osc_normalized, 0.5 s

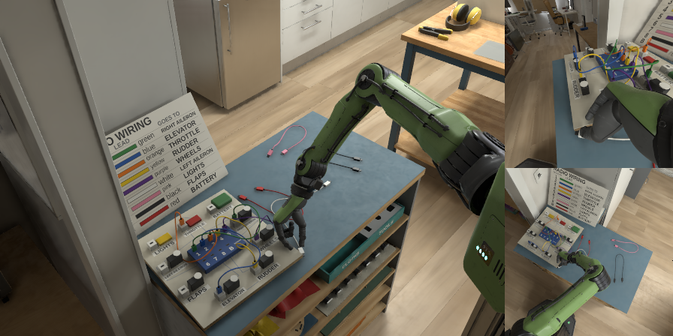R 343 -405 912, -11 57 -82, 98 -9 -19, 7, tips 15 30 125, 16 61 125, 6 43 74, -10 41 66. Base. Camera 638 396 1941, -17 -73 -66, -96 26 -4

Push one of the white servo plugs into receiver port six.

[0.015, -0.002, 0.049, 0.061, 0.004, 0.039, 0.50, 0.000, 0.000, 0.000, 0.000, 0.010, -0.007, 0.000, 0.000, 0.000, 0.000, 0.000, 0.000, 0.000, 0.000, 0.000]
